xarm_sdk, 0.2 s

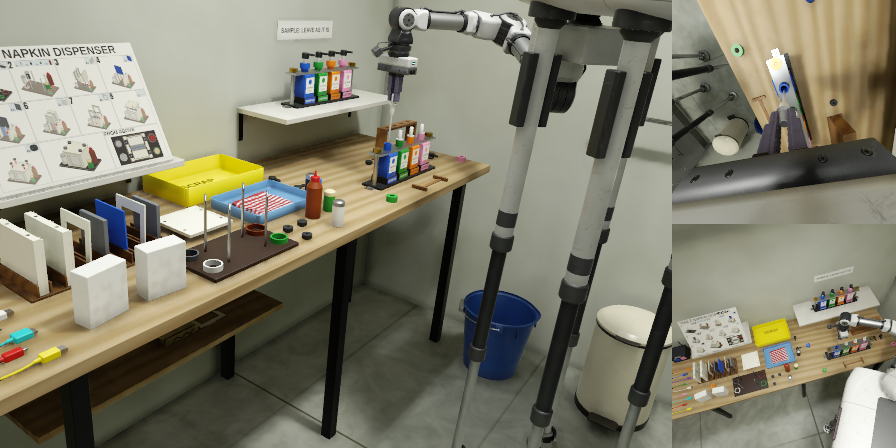R 576 292 274, 0 1 -100, 88 48 0, 10. Base. Camera -1062 1085 581, 86 -34 -38, -33 -94 8
arm.set_servo_cartesian([576.0, 292.2, 273.7, 180.0, -0.3, 119.0])
arm.set_gripper_position(79)
base.move(0.0, 0.0, 0.0)

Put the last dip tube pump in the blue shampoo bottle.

arm.set_servo_cartesian([576.3, 294.3, 241.7, 180.3, 0.1, 119.0])
arm.set_gripper_position(2)
base.move(0.0, -0.1, 0.0)
